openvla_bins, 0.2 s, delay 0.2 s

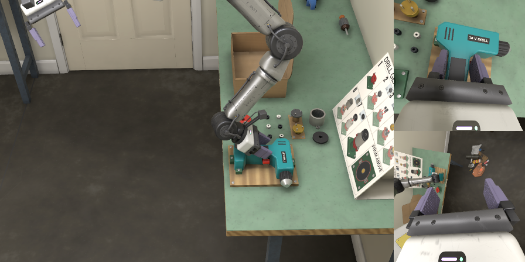R -356 -255 1464, 47 85 24, -87 50 -5, 94. L 226 55 1884, 81 41 42, 0 71 -70, 48. Base. Camera 1453, -3 -71 -71

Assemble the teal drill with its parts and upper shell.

128 128 128 128 128 128 255 128 125 125 128 128 128 164 128 128 128
